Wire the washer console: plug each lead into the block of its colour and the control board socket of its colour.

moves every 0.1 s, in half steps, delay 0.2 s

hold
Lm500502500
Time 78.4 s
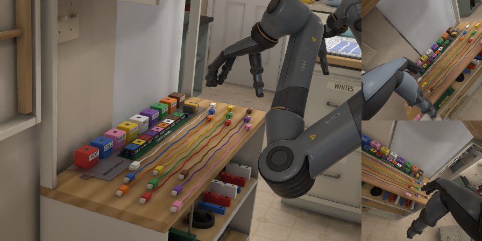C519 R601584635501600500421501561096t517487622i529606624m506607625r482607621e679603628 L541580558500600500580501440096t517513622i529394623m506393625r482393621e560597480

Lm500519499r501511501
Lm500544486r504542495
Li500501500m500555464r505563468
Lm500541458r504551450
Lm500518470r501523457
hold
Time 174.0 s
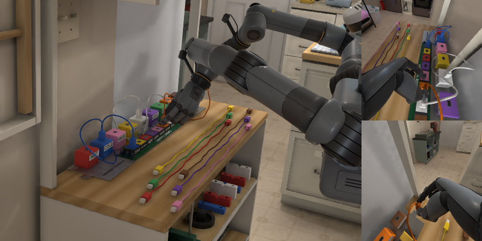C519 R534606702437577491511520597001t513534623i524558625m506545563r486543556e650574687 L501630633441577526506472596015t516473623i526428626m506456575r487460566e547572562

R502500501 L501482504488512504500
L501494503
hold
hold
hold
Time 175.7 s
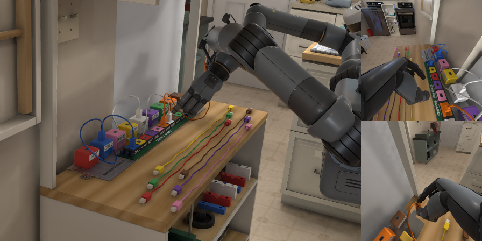C519 R534606702437577491511520597001t513534623i524558625m506545563r486543556e650575687 L512616614449584520527494596018t516478623i526430624m506456575r487460566e546553546

R427496419500534500500 L491494433454534480500e518464468
R422510420499546497500 L490496437454534480500
R424528427499552497500 L487500440454534480500
R436552442500546500500 L484506443453534482500
R451568458500534500500 L482508447453534482500
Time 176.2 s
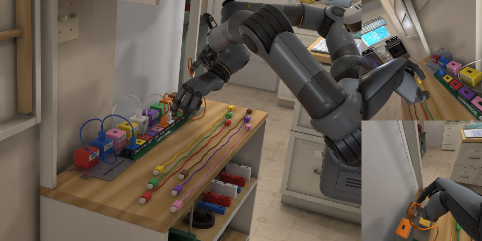C519 R519605686437577507536521591001t514534623i524558625m506545563r486543556e623555681 L512614595468594494558525578018t516478623i526430624m506456575r487460566e550543536

R474564478499518502500 L484510450455534482500
R490552492499506502500 L483514452455534482500
R499528497 L482518454453534482500
R500508500 L478522454453534482500
L477528458456534480500
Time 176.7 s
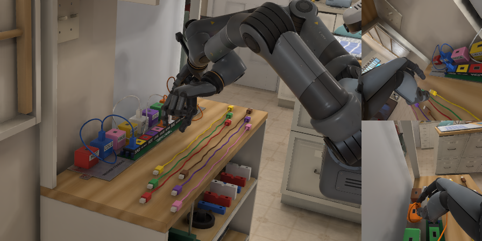C519 R508622676442578524559521578001t514534623i524558625m506545563r486543556e598554672 L507617578477588460585539536018t516478623i526430624m506456575r487460566e550541528

L476534460456534480500
L478540467457532483500
L480542472461528484500
L488544481472520488500
L491540488485512495500
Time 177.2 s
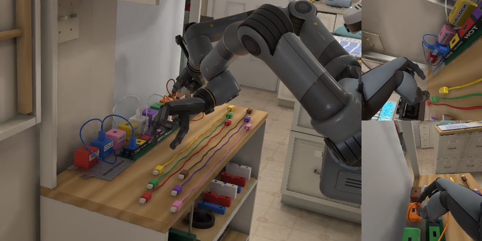C519 R508622676442578523559521578001t514534623i524558625m506545563r486543556e598554672 L501624567474572436595531496018t516478623i526430624m506456575r487460566e548542527

L495524496494506498500
hold
hold
hold
Rt506520493
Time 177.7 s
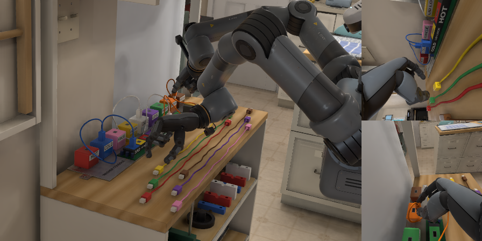C519 R508622676442578523559521578001t514534623i524558625m506545563r486543556e598554672 L498632564471564429595524482018t516478623i526430624m506456575r487460566e546545529

R498500499500502500500
R488500504497510501500
R476500509494518504500
R474506508494518504500
R483510507495512502500
R492510504497506503500
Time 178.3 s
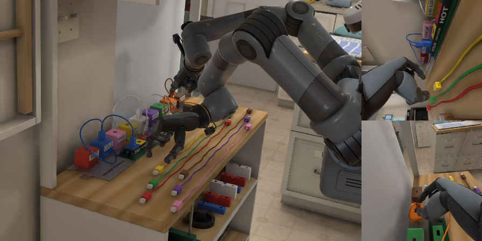C519 R505622677442578526564523573001t513534623i524557625m506545563r486543556e595555671 L498631564471564429595524482018t516478623i526430624m506456575r487460566e546545529

R499508502
R500506500
R500506500
R500508500496502501500
R502510501493504502500
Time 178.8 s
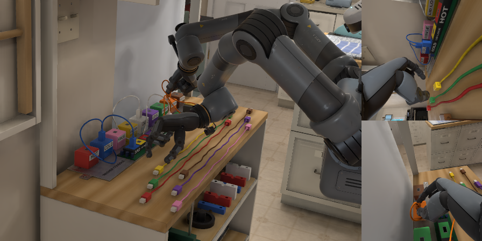C519 R503624678443577527568526569001t513534623i524557625m506545563r486543556e592557670 L498631564471564429595524482018t516478623i526430624m506456575r487460566e546545529

R500512500497504501500
R496512499503502499500
R495512502498502499500
R498512506491502501500
R499510504
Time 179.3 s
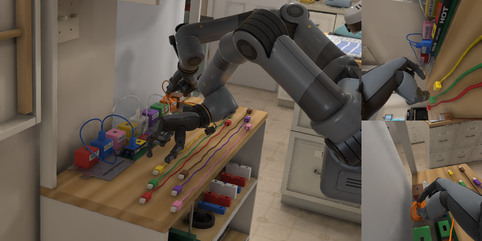C519 R503625678442577528569528566001t513534623i524557625m506545563r486543556e591557670 L499631564471564429595524482018t516478623i526430624m506456575r487460566e546545529

R500508500501500498500
R498508499
hold
hold
hold
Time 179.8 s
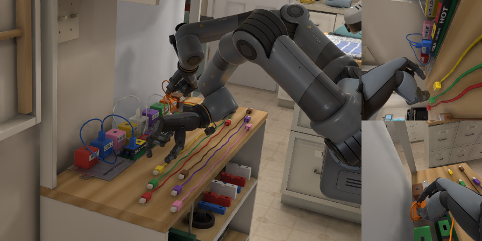C519 R503625678442577527570530565001t513534623i524557625m506545563r486543556e592557670 L498632564471564429595524482018t516478623i526430624m506456575r487460566e546545529

R500506500
R500506500497500501500
R497508501
R497510503496500501500
R498512506493500502500
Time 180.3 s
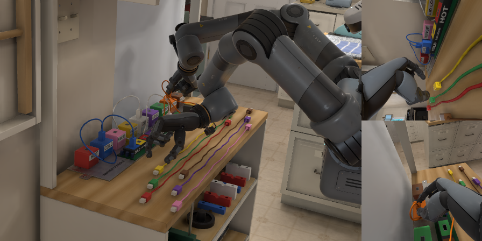C519 R503625678442577527570530565001t513534623i524557625m506545563r486543556e592557671 L498631564471564429595524482018t516478623i526430624m506456575r487460566e546545529

R500512506490500503500
R503514503
R503514499499498497500
R499510496506500496500
R496510494510500495500
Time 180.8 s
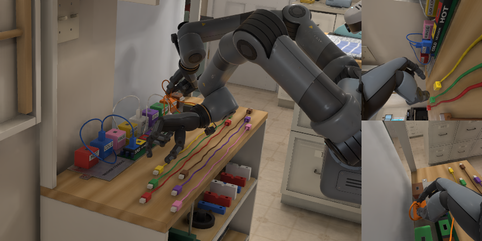C519 R503625679440577523569535563001t513534623i524557624m506545563r486543556e594558672 L499631564471564429595524482018t516478623i526430624m506456575r487460566e546545529

R493510495508500494500
R494508498504500495500
R496506501
R499502504496498501500
hold
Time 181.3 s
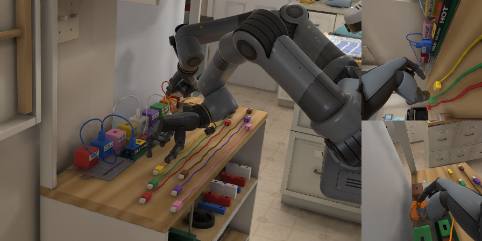C519 R503625678442577528570529565001t513534623i524558625m506545563r486543556e591558670 L498631564471564429595524482018t516478623i526430624m506456575r487460566e546545529

hold
R500502500
hold
R500502500498502499500t507523492i498477489
R500504500495508502500t508529488i498471484
R500506500490512505500t509530487
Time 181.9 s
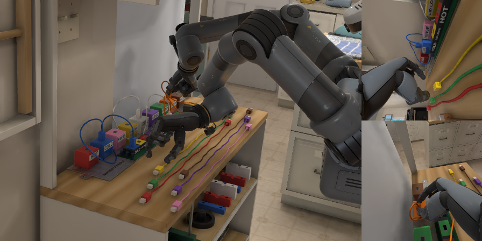C519 R503625678442577526569531565001t513534623i524557625m506545563r486543556e592558671 L498631564471564429595524482018t516478623i526430624m506456575r487460566e546545529

R499506502487514506500i498471484
R499508502487514506500
R497510503485516505500
R496512505485516505500
R494514504485516505500
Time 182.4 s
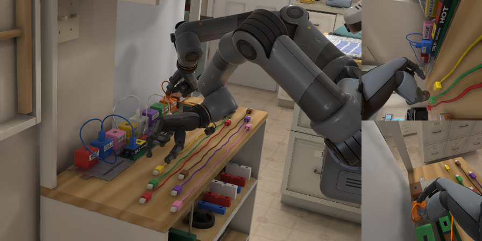C519 R503625679441577526575540554000t511534622i524556624m506545563r486543556e592559672 L498631564471564429595524482018t516478623i526430624m506456575r487460566e546545529

R494516504483514505500
R495524507482508504500e504508508
R499530508483504505500t514530487
R500532506t511530487i498474485
R497532501501500496500 L496504501
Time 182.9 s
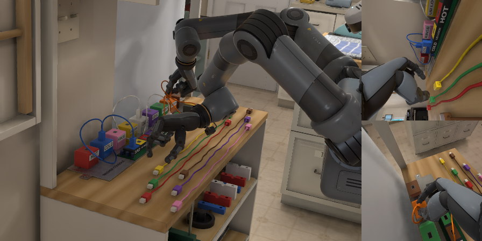C519 R503626680440577523578550539000t509534622i524555624m506545563r486543556e593560673 L499631564471564429595524482018t516478623i526430624m506456575r487460566e546545529

R493530495509498493500
R491518495513500494500
R493512495513500494500 L500498500
R492514499
R490516503498500499500 L497502503
